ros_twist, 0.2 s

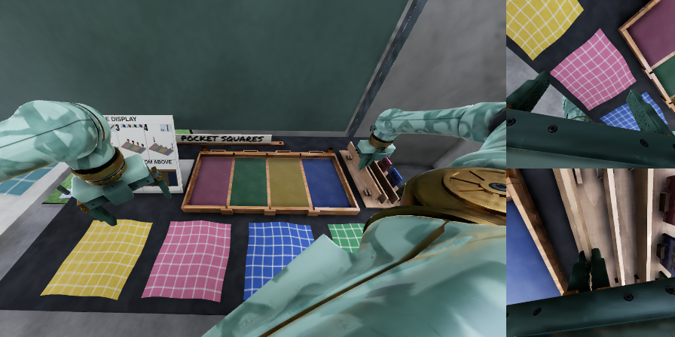R 258 -692 863, -1 0 -100, -59 -81 1, 5. L 440 52 1032, 0 0 -100, 0 -100 0, 110. Base. Head -35 48. Camera 126 -46 1384, 55 -38 -74, -58 -82 0

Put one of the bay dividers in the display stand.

right_twist: {linear: {x: 0.001, y: -0.001, z: 0.047}, angular: {x: 0.00, y: 0.00, z: 0.00}}
right_gripper: {position: 0.000}
left_twist: {linear: {x: 0.000, y: 0.000, z: 0.000}, angular: {x: 0.00, y: 0.00, z: 0.00}}
left_gripper: {position: 0.110}
cmd_vel: {linear: {x: 0.000, y: 0.000}, angular: {z: 0.00}}
head: {pan: 0.00, tilt: 0.00}
